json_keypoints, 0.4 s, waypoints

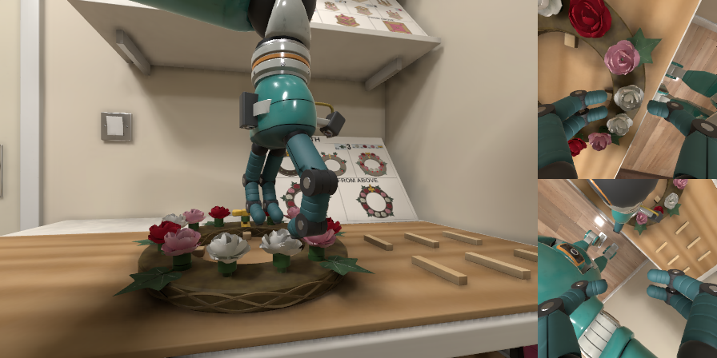R 300 -143 1169, -1 1 -100, 70 -71 -1, 49, tips 0 -33 130, 12 32 131, -12 32 131. L 387 -61 930, 0 0 -100, -97 -24 0, 49, tips 0 33 130, 12 -32 131, -12 -32 131. Base. Head -9 0. Camera 184 -15 981, 99 -16 0, -16 -99 0
{"right": {"points": [300.7, -143.8, 1288.9, 275.4, -118.7, 1169.3, 323.7, -167.3, 1168.5], "thumb": [0.0, -33.4, 130.0], "index": [11.5, 32.2, 131.2], "middle": [-11.5, 32.2, 131.4]}, "left": {"points": [387.2, -60.5, 1049.6, 354.0, -68.8, 929.6, 420.7, -52.3, 929.7], "thumb": [0.0, 33.3, 130.0], "index": [11.5, -32.4, 131.5], "middle": [-11.5, -32.4, 131.4]}, "base": [0.0, 0.0, 0.000], "head": [-0.164, -0.001]}

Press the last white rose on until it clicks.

{"right": {"points": [300.5, -142.9, 1288.4, 274.9, -117.7, 1168.8, 323.7, -166.8, 1168.1], "thumb": [0.0, -33.6, 129.8], "index": [11.5, 32.4, 131.2], "middle": [-11.5, 32.9, 131.5]}, "left": {"points": [417.0, -53.3, 1059.6, 383.6, -61.5, 939.6, 450.2, -45.0, 939.6], "thumb": [0.0, 33.1, 130.6], "index": [11.5, -32.5, 131.4], "middle": [-11.5, -32.9, 131.2]}, "base": [0.0, 0.1, 0.000]}
